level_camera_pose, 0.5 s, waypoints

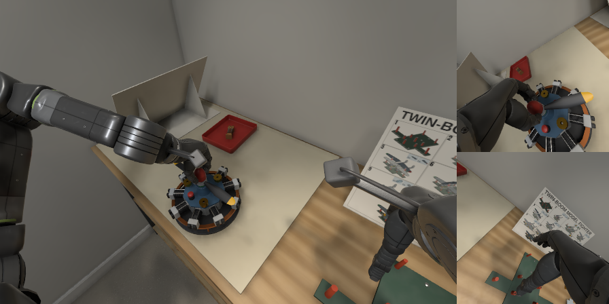R 216 324 136, 0 100 0, 67 0 74, 96, tips 15 -12 123, 21 106 124, 4 106 125, -13 107 122, -28 104 102. L -109 410 361, 0 100 0, -44 0 -90, 25, tips 15 -26 125, 24 -66 125, 6 -66 125, -9 -40 58, -21 -40 52. Base. Camera 1398, -5 68 73, 100 8 0
R554581284500600500567500574096t500500500i500500500m500500500r500500500l500500500 L473602340500600500456500410025t500500500i500500500m500500500r500500500l500500500 B500500500

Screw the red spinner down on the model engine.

L473602341500600500401500488010t499490498i499503499m500506498r500499499l500499499
